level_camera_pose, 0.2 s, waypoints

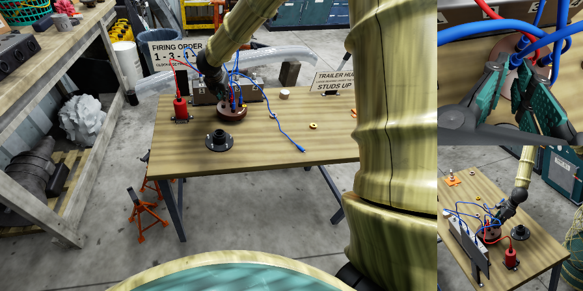R 16 478 774, 20 83 51, 93 0 -37, 15. Base. Camera 619, 0 72 69, 100 0 0
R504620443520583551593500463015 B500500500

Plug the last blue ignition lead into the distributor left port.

R504624443521583551593500463000
